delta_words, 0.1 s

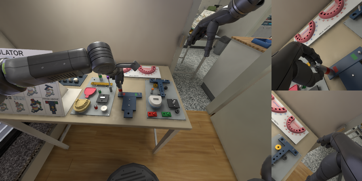R 265 143 396, 0 100 0, -20 0 98, 96, tips 15 -12 123, 21 106 124, 4 106 125, -13 107 122, -28 104 102. L -75 330 359, -1 100 0, -8 0 -100, 14, tips 16 -33 124, 24 -62 125, 6 -61 125, -10 -40 62, -21 -39 57. Base. Camera 1250, 3 72 69, 100 -4 0

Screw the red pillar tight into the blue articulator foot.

R right 0 tipaway 0 L right 0 cw 26 tipright 1 close 14t499489497i499506498m500507498r500500497l501500498 B500500500
